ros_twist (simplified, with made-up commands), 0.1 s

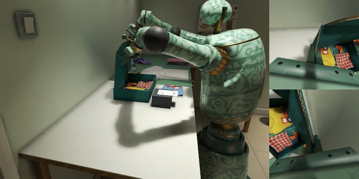R 660 14 1106, 61 10 -79, 77 17 61, 7. L 593 195 1020, 65 -5 -76, -11 -99 -3, 2. Base. Camera 91 1106 1266, 40 -84 -37, -91 -42 0

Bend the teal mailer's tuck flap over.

right_twist: {linear: {x: -0.017, y: -0.002, z: -0.013}, angular: {x: 0.11, y: -0.59, z: 0.04}}
right_gripper: {position: 0.008}
left_twist: {linear: {x: 0.000, y: 0.000, z: 0.000}, angular: {x: 0.00, y: 0.00, z: 0.00}}
left_gripper: {position: 0.000}
cmd_vel: {linear: {x: 0.000, y: 0.000}, angular: {z: 0.00}}
